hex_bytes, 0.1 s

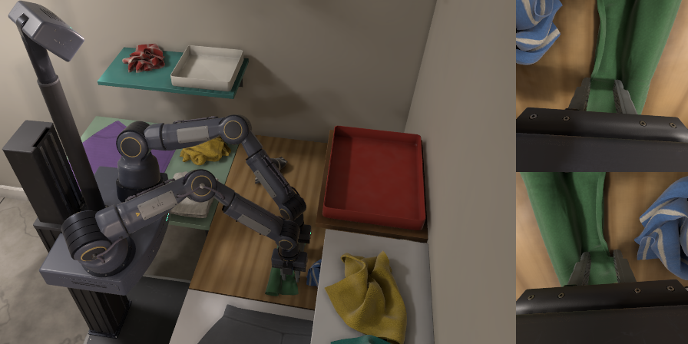R 83 1389 911, 7 100 -2, 97 -8 -22, 34. L 105 1389 1024, 7 100 -1, -97 8 22, 34. Base. Camera 2154, -1 70 72, 100 2 0

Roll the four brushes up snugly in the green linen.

7FE806800800800800ABE8007F2800809802800ABA800800800
